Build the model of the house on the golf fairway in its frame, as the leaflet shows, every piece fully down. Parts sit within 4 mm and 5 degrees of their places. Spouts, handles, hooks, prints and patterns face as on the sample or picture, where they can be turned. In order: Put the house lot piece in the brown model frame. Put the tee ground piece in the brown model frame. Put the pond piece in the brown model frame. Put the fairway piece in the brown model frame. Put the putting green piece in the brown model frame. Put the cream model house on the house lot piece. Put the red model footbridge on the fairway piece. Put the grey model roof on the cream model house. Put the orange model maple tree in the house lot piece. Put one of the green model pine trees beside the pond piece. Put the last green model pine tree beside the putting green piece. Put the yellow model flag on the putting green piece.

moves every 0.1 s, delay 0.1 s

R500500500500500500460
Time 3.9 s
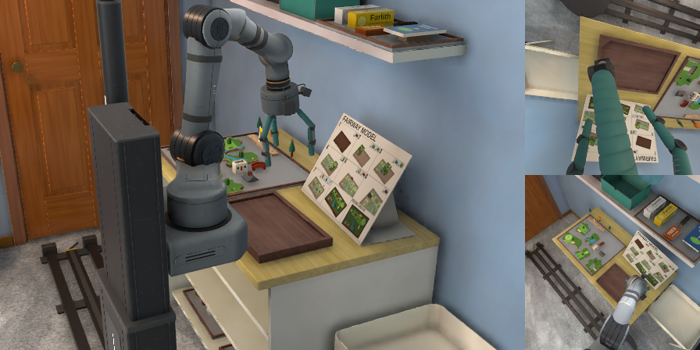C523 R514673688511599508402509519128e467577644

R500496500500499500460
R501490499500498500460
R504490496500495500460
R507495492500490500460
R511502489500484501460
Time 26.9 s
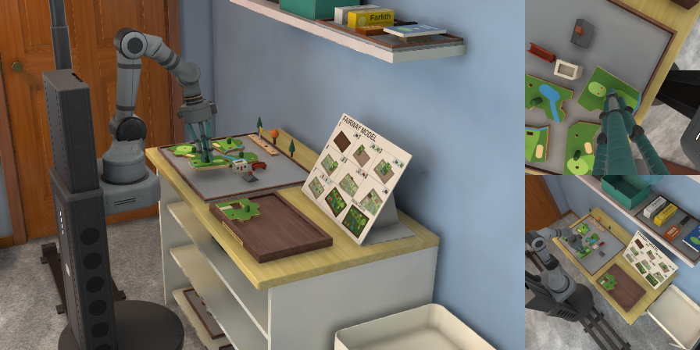C523 R452724816520597490504489401017e393621801

R543493470499474500500
R544498467499472500500
R542499466500472499500
R540500465500472499500
R537500464499472499500
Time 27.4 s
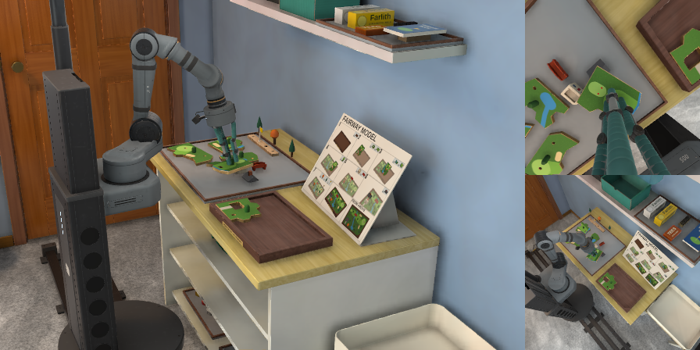C523 R477721797522598502554489417017e410620794

R535500464499471499500
R532500464500471499500
R530500462500472499500
R527500462500472500500
R524500461500471500500
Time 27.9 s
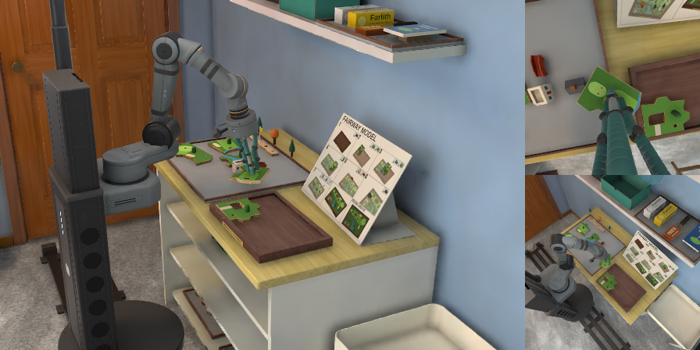C523 R493721779519598511586489451017e426621784

R523500460500471499500
R520502460500472498500
R517506460499473499500
R513509464499477499500e529510472
R510512471500481499500e523510477
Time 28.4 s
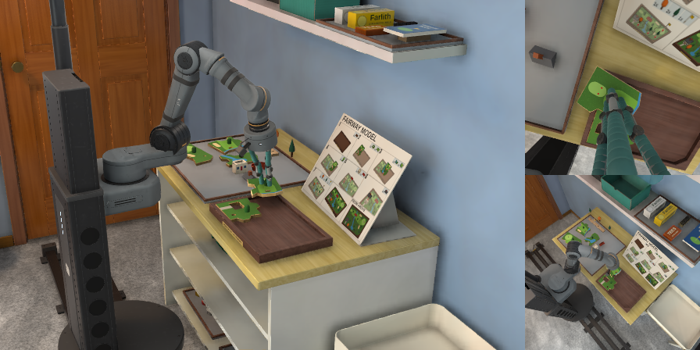C523 R504723758511598519599489500017e446624766

R506511481500487499500
R503510489499492499500
R501506496
R500503500
hold
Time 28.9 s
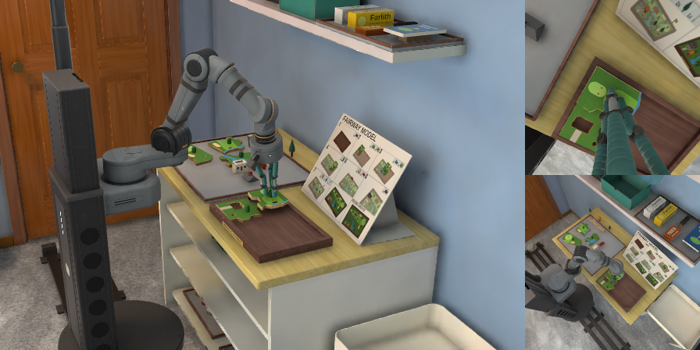C523 R507728750508597521598488518017e454628758

hold
hold
R500500500
R499502500501500501500
R499504500
R500504499
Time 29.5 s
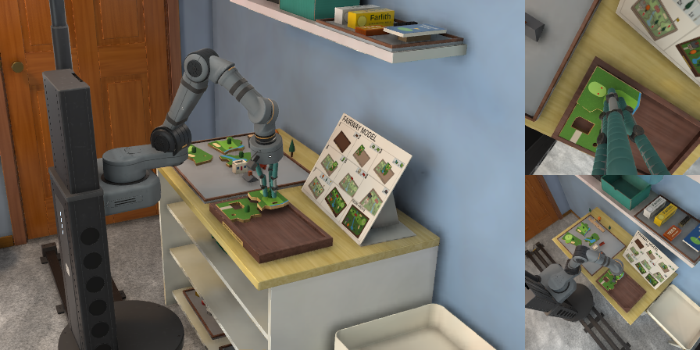C523 R507729750508597521598488517017e455628757

R500504500
R500505500
R500505500
R500505500
R500505500
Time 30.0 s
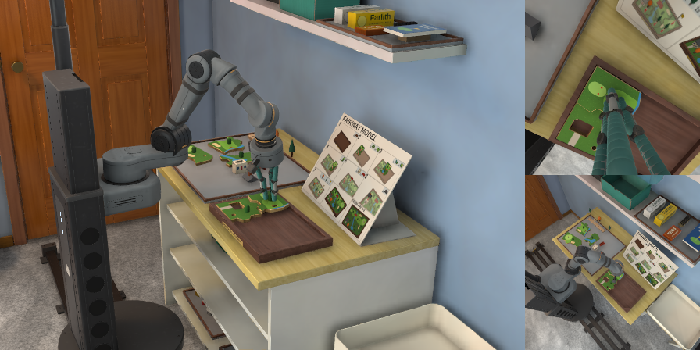C523 R507732750508597521598489517017e456629757

R500505501
R500503501
hold
hold
R500501500500500500511
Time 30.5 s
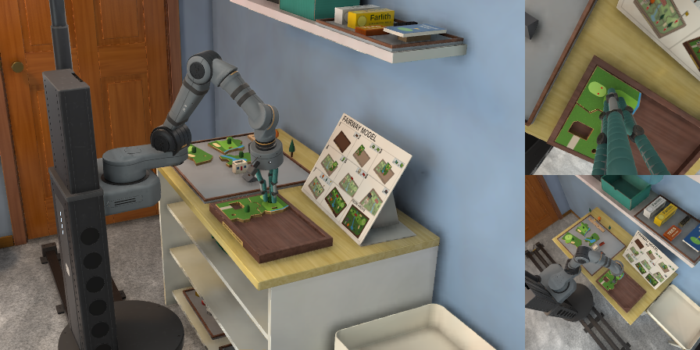C523 R507733750508597521598488517017e456629756

hold
hold
hold
hold
hold
R500495499
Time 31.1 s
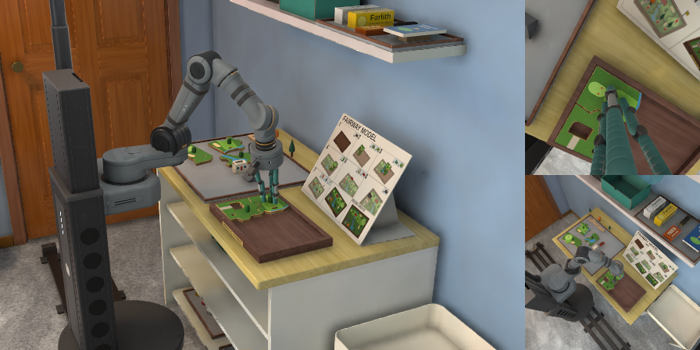C523 R507733750508597521598488517029e457629756

R500490500
R499481504
R498474509500500500505
R495477519501501500500
R492484531502502499500
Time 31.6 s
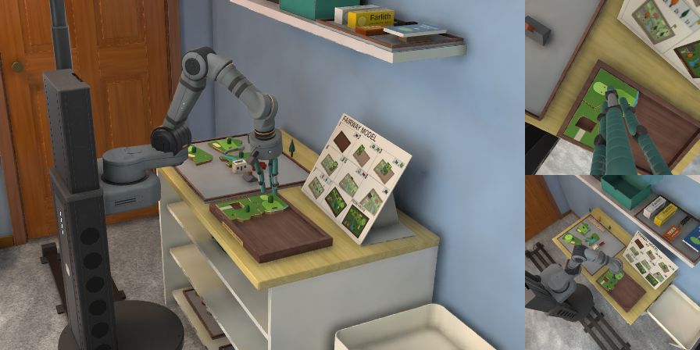C523 R506724753508597521598488517030e453627759

R489493543502503499500
R487498551502504499500
R486500555502504499500
R486500556503504499500
R486499557503504499500
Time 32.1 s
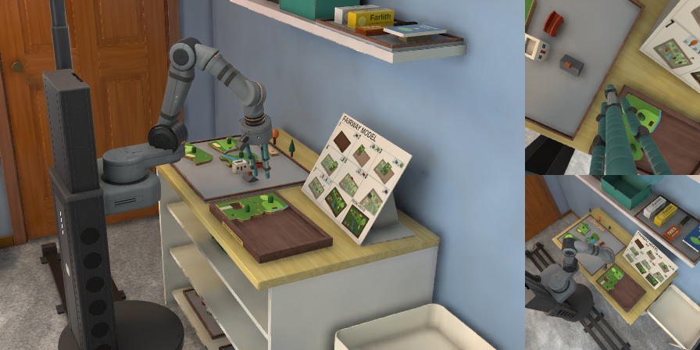C523 R499721779512596524598485510034e441623773

R486499557503503499500
R485500557503503499500
R485500556503504499500
R486500556503504499500
R486500557503504499500
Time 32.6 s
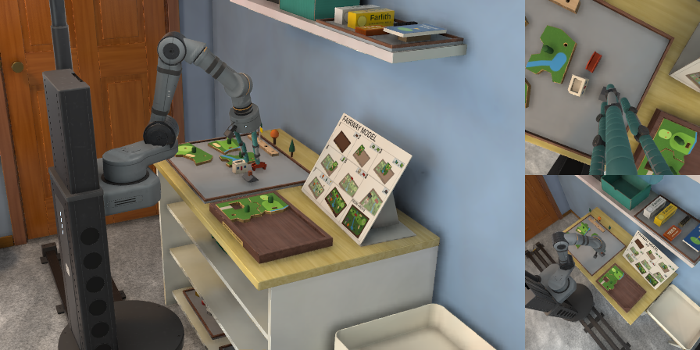C523 R491721810516595528598483502034e429622786

R486500557504503498500
R486500556504503498500e485502523
R486502555503504499500
R486504554503504499500
R489506547503503499500
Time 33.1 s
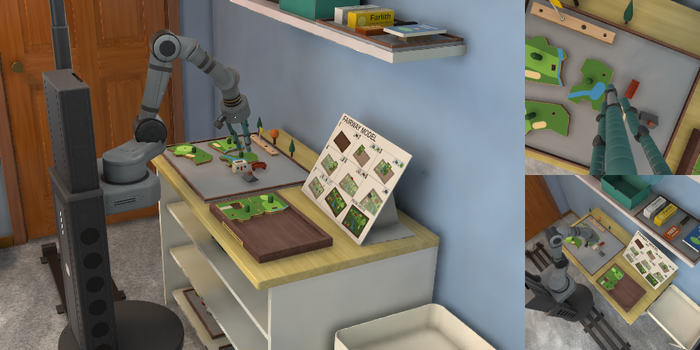C523 R483722841520593531598481494034e422622799

R491507537503502499500
R494507524502501499500
R497506513501501499500
R500504505
R500502501
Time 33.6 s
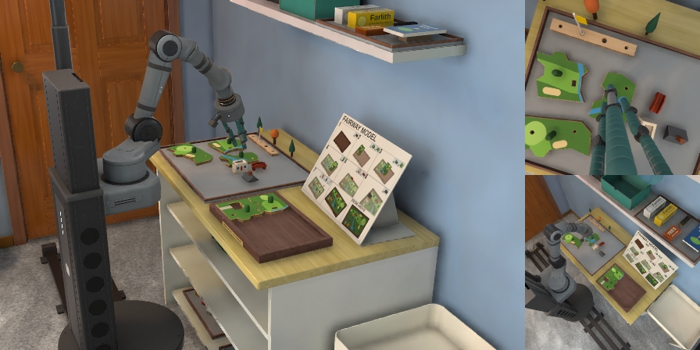C523 R479726856523592533597480490034e421624807

hold
R500500500
hold
hold
R500501500
R499504500
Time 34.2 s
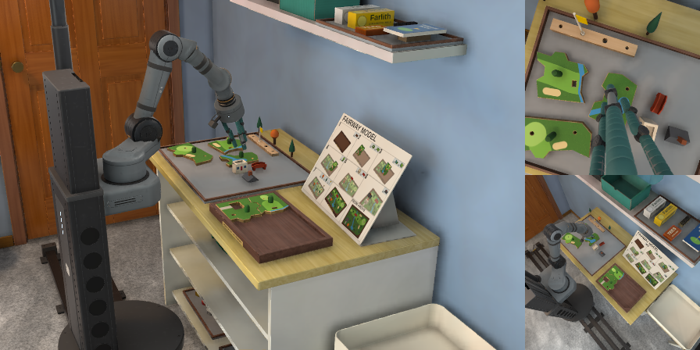C523 R479726856523591534597480490034e421624807

R499510500
R499514500501500501500
R500516500
R501516499
R500511499
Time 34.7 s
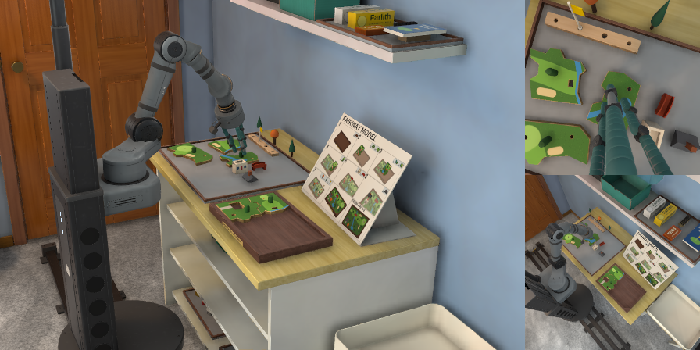C523 R479733856522591534598481490034e425626809

R500505500
R499502500
hold
hold
R500500500500500500479
hold
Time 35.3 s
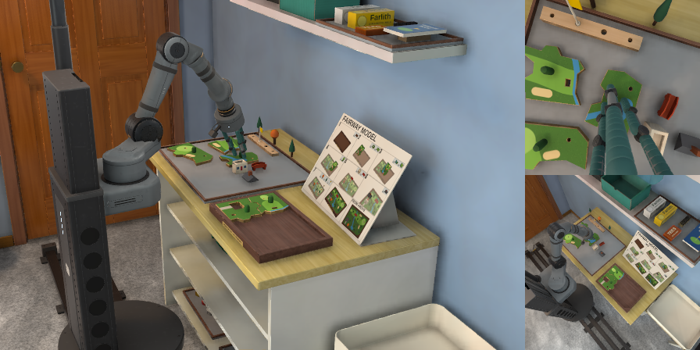C523 R479735856522591535598480490034e426626809

hold
hold
hold
hold
hold
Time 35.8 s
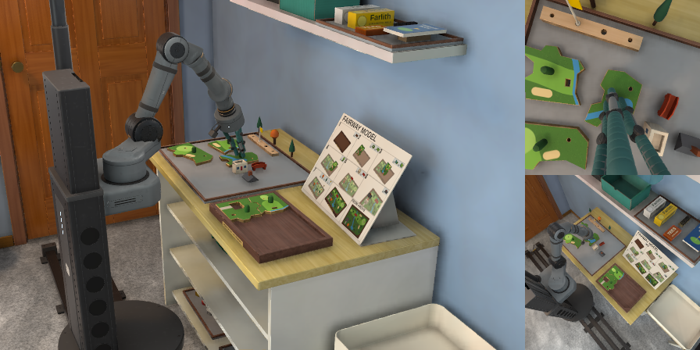C523 R479735856522591535598481490018e426626809

R500500500500500500493
R500500500500500500504
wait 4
R500497500
R500494500
R501485498
R502476495500501500500
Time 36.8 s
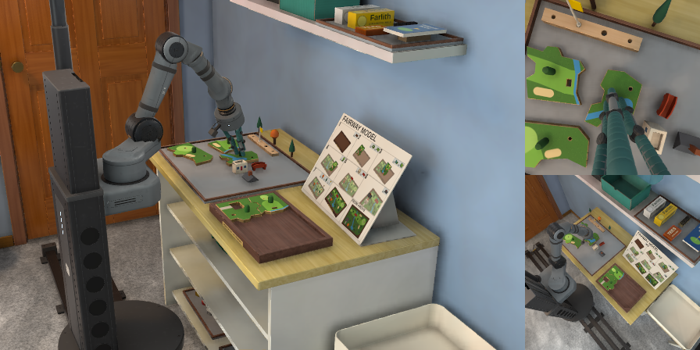C523 R479733856522591534598481490018e425626809

R505471484500505500500
R509471473500509500500
R512476460500513500500
R515485451499516500500
R515493445499517500500
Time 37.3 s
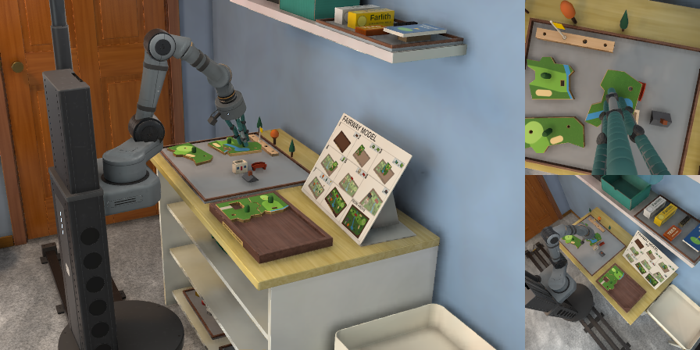C523 R484718839528591530594480472018e415621799

R515498443500518500500
R514500441500519500500
R512501441499519501500
R511501441499518501500
R511501441499518500500
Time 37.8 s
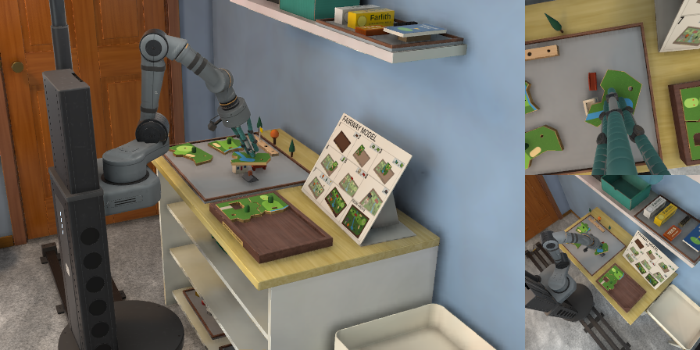C523 R491718810536591520581481445018e414620793

R510501440499519500500
R508500440499519501500
R507500440499519501500
R506501439499519500500
R505501439499519500500
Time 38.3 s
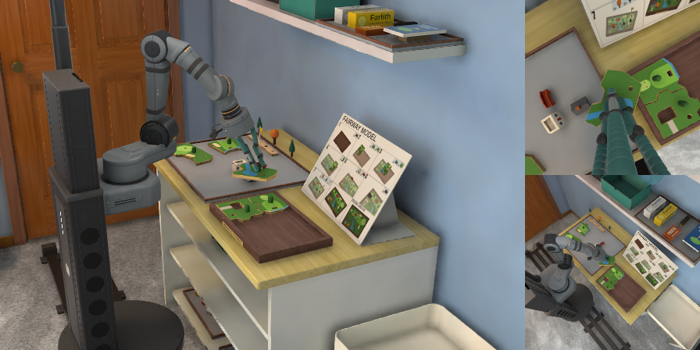C523 R496718778540591507557481420018e417620787

R504500440499518500500
R503500439499518500500
R502500439500519500500
R500500439500519500500
R499501439499518500500
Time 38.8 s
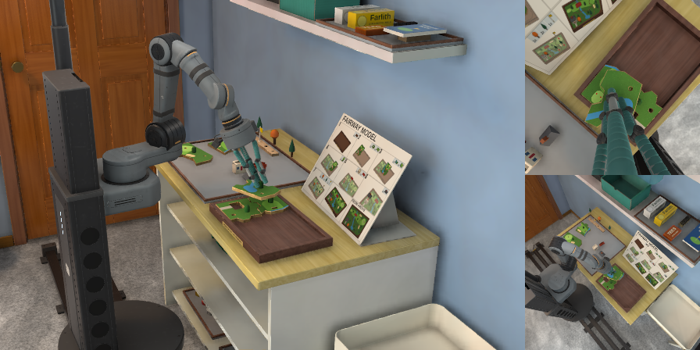C523 R498718741539592492523481404018e428621776

R498504439499518500500
R498507441499518500500e519506475
R497511448499515500500e518508475
R497515458499513500500
R498515472499509500500
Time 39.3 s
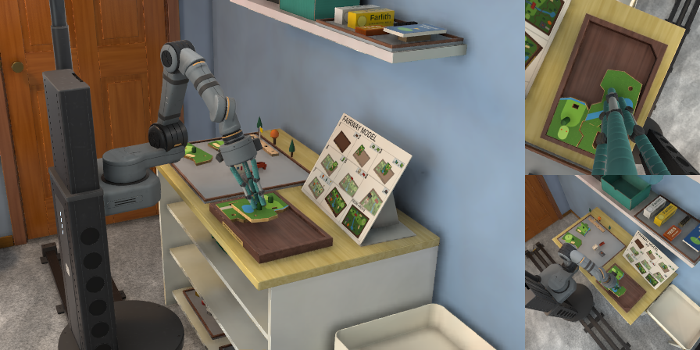C523 R497722713535592481496481402018e436623765

R499512485499505500500
R499507495
R499504500
hold
hold
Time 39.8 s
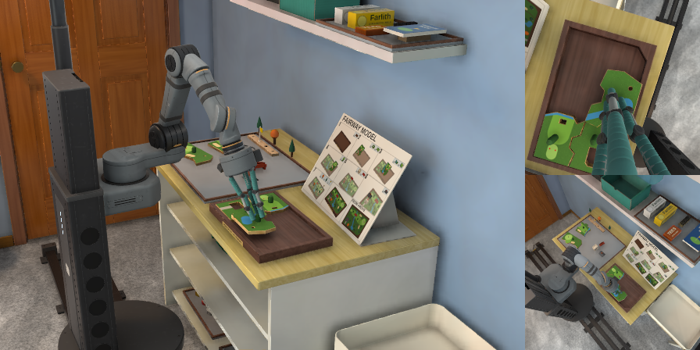C523 R497727707534591478489480403018e440625759

hold
R501501500
R502503501501500500500
R501504501
R500504501
R500504501500501499500
R500505500
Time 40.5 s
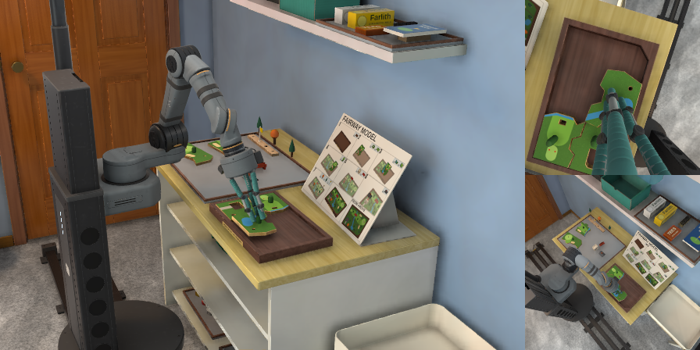C523 R497729708534592479489481402018e441625758

R499505500500500500500
R499505501
R498504502
R498504502
R498504502
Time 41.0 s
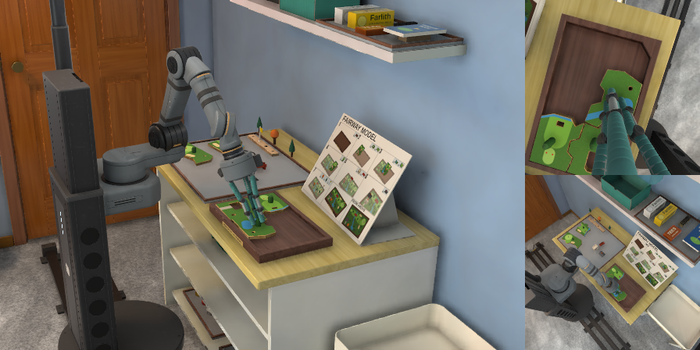C523 R497731708534591478489481402018e441626758

hold
hold
hold
R500501500500500500511
R500500500
hold
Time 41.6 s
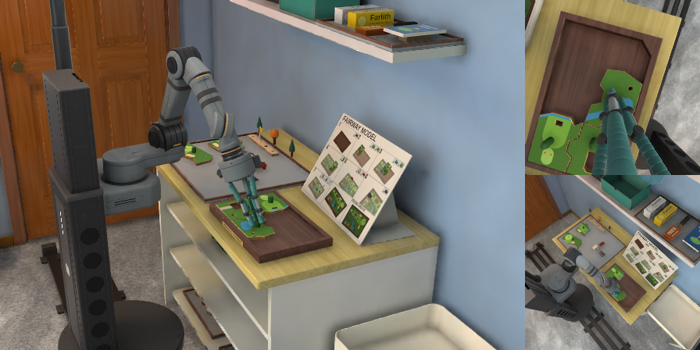C523 R496732709534591478489481402021e441626758

hold
hold
hold
hold
R500495500
R500489501
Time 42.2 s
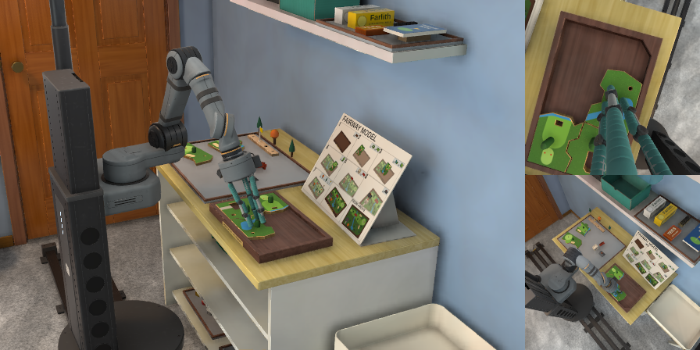C523 R496731709534591478489481402029e441626758

R500479505500498501500
R500474512500496502505
R500479525500492503500
R499489539500488505500
R499496552499483507500
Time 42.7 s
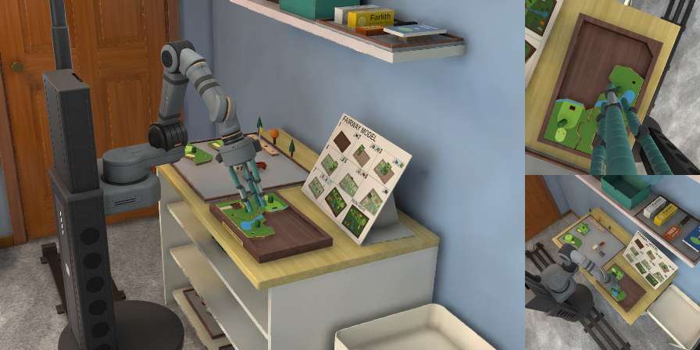C523 R496722717533593481498481402034e436623765

R498499560499480507500
R497501563500479507500
R497501563501479506500
R496501563501478506500
R495500563501478506500
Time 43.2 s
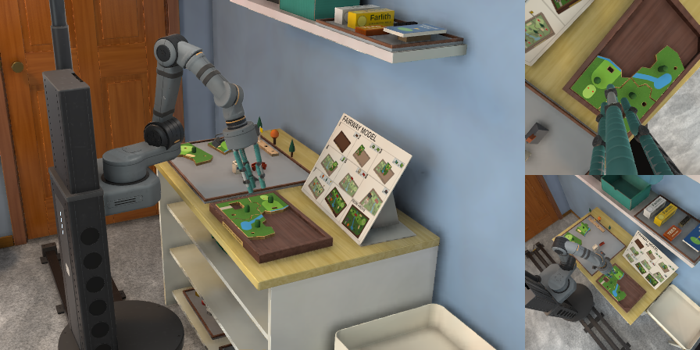C523 R494721749527596491537481409034e429621778

R495500563502478505500
R495500563502478504500
R494500562503478504500
R493500562503478504500
R492501562503478503500
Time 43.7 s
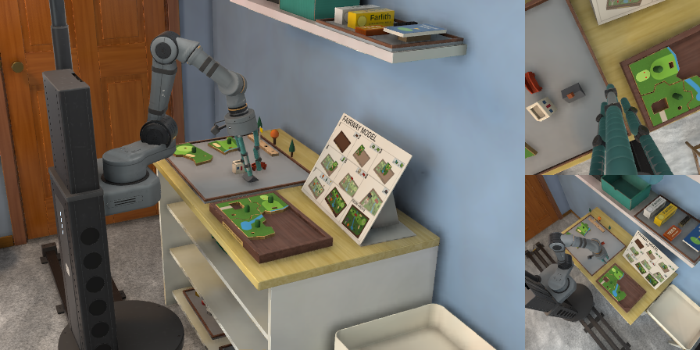C523 R491721784519598502572487432034e425621787

R492501562504478502500
R491500561504478501500e500502515
R491499560504478501500e501503517
R490499561505478501500
R490500561505478500500
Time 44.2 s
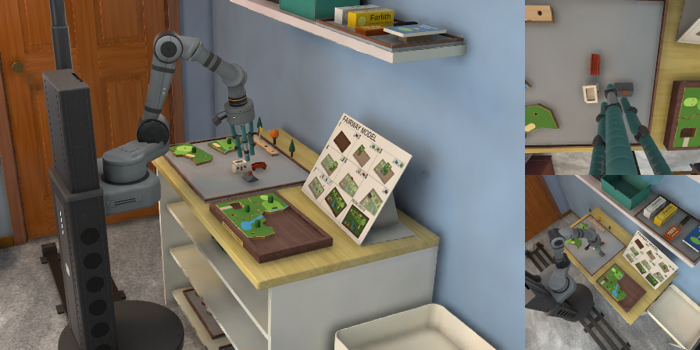C523 R485721817512598514594493467034e424622795

R489500560505478499500
R488500560505478499500
R488500559506478499500
R488500559506479498500
R487499559507479497500
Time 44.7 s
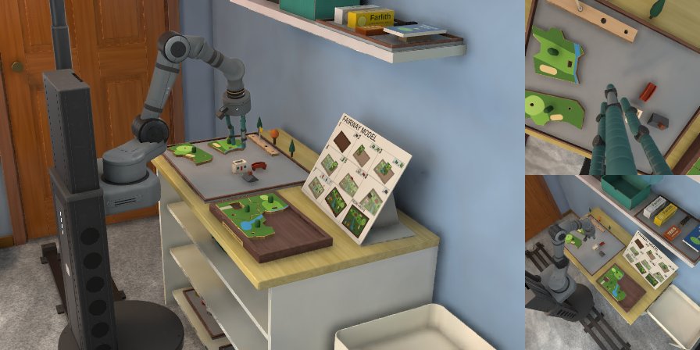C523 R478721850505597525600493507034e427624804

R485500559507478497500
R486502557507479497500
R486503556507480496500
R487505550507482496500
R489508542507485497500
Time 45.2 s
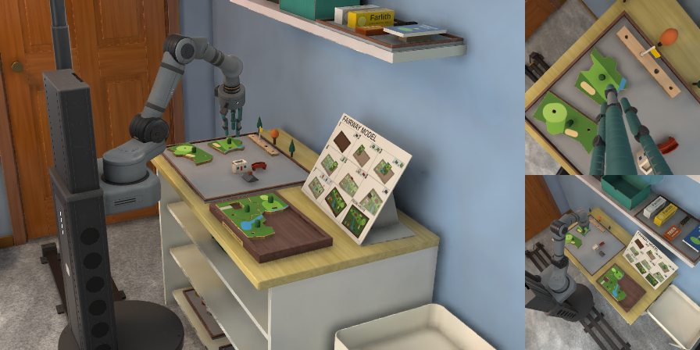C523 R469722881498594535589485544034e431629816

R494508528505491498500
R498507515503495498500
R500504506
R501502501
hold
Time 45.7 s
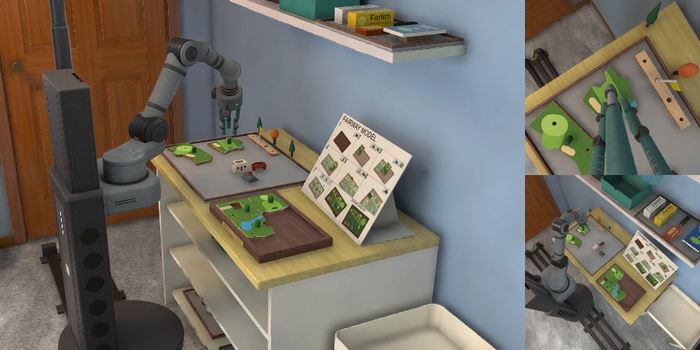C523 R466726892496592540581480554034e433633823

hold
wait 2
R500500500
hold
R500502500
R499504500
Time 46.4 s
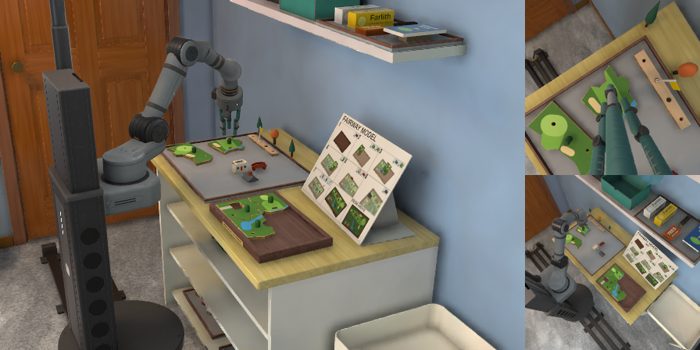C523 R466726892496591540582480554034e433633823

R499509500501499500500
R500514500
R501517499e502506506
R500517499
R499511500
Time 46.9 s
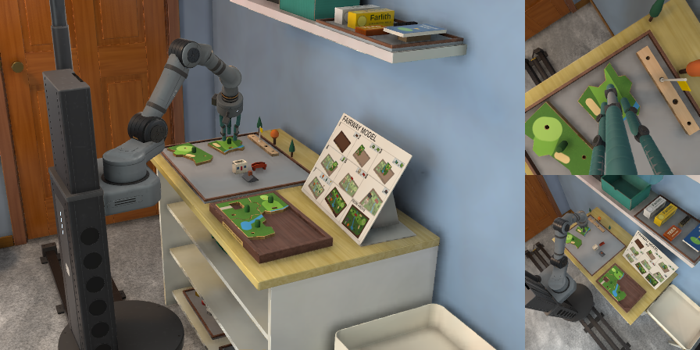C523 R466733892495591541581480555034e434634825

R500506500
hold
hold
R500500500500500500478
hold
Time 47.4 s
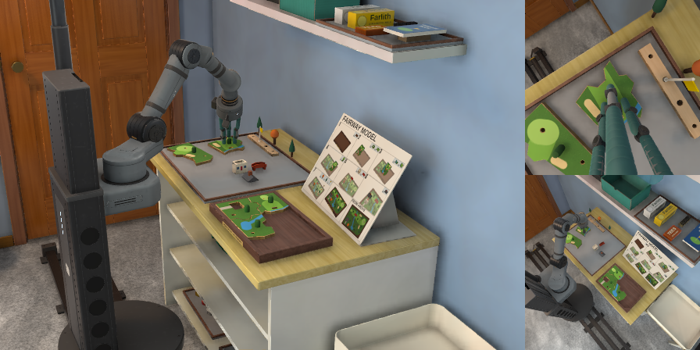C523 R466735892495591541581479555033e435635826

R500500500
hold
hold
hold
hold
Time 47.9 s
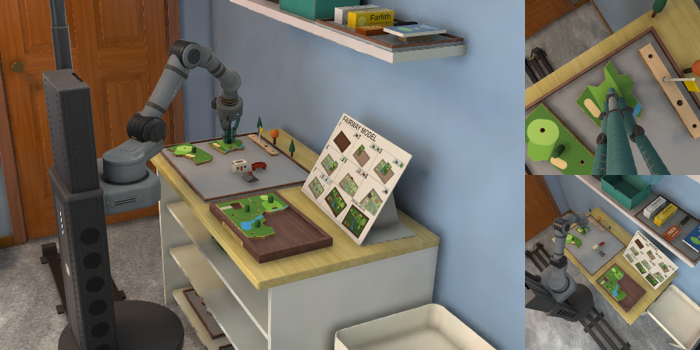C523 R466735892495591541581479555018e435635826

hold
R500497500
R500493499
R501485496500502500500
R503477491500505500500
R506470481499511501500
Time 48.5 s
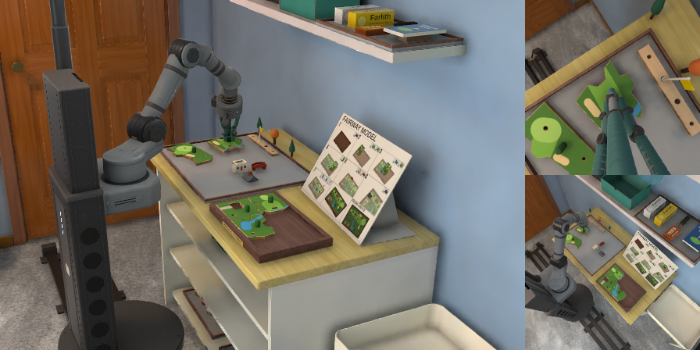C523 R466730891496591541582479553018e432633823

R509469471499516500500
R512476461500521500500
R513485454500525500500
R514493451499528501500
R515498450499528501500
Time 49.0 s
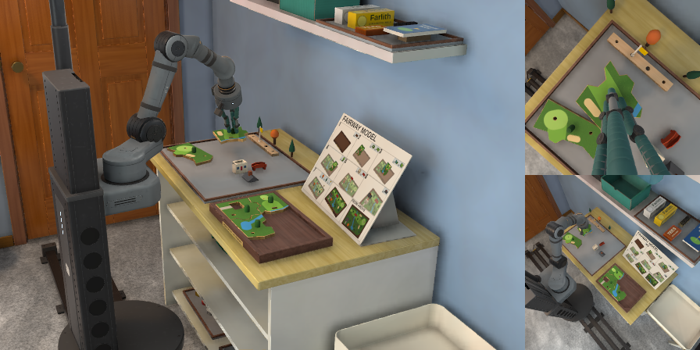C523 R471718874510591541595479524018e423625811

R515500450499528500500
R515500449499528500500
R515500449498528500500
R515501449498528500500
R515501449499529500500
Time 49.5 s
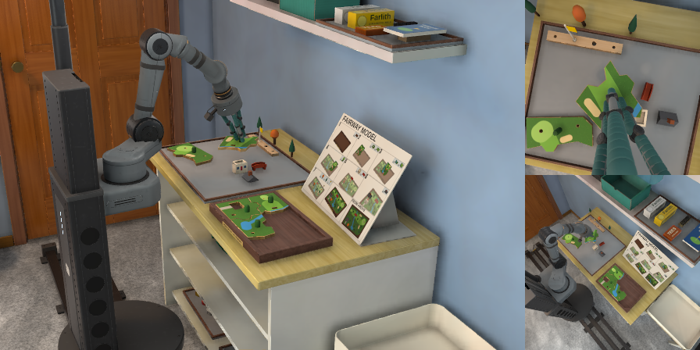C523 R480717847528591531594480473018e413621801

R515501449499529500500
R514501448499528500500
R514500448499528500500
R514500448499529500500
R515500448499529501500
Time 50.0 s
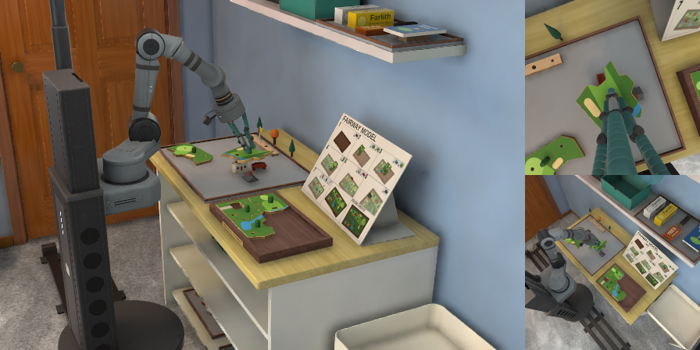C523 R488718819540591512568480429018e409621798

R515500448499528500500
R514500448499528500500
R513500448499529500500
R514500448499529500500
R515500448499528500500
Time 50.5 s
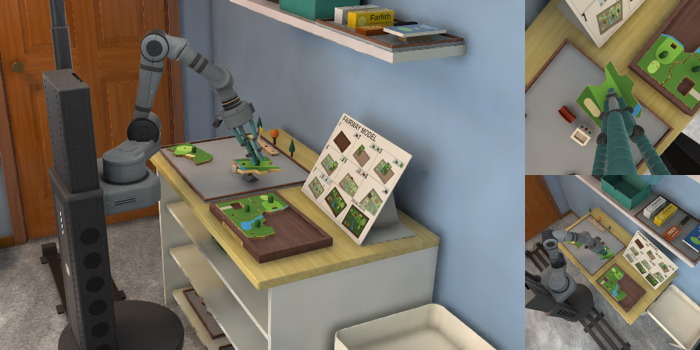C523 R496718791539591490523480405018e415622796

R514500449499528500500
R513500449499528500500
R513500449499528499500
R513500449499528499500
R513500450499528500500e532512485
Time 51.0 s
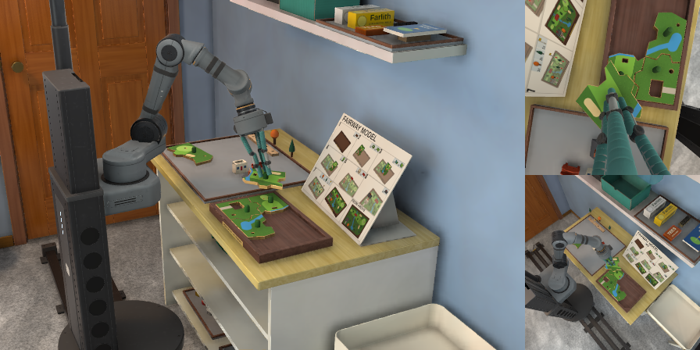C523 R503718764528591471471480407018e430625791

R513500451500527500500e534515482
R512501451500527500500
R512503450499527499500
R512507452499526499500
R510512459499523500500
